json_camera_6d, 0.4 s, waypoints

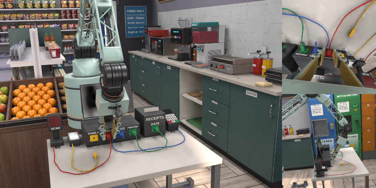R -145 178 1285, -14 73 66, -94 11 -32, 34. Base. Camera 543, -3 -97 -24
{"arm": {"position": [-0.145, 0.178, 1.285], "rotation": [0.308, 0.670, -0.676, -0.941, 0.109, -0.320], "gripper": 0.034}, "base": [0.000, 0.000, 0.000]}

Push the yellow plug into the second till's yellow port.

{"arm": {"position": [-0.153, 0.163, 1.226], "rotation": [0.278, 0.674, -0.684, -0.952, 0.100, -0.288], "gripper": 0.038}, "base": [0.000, 0.000, 0.000]}
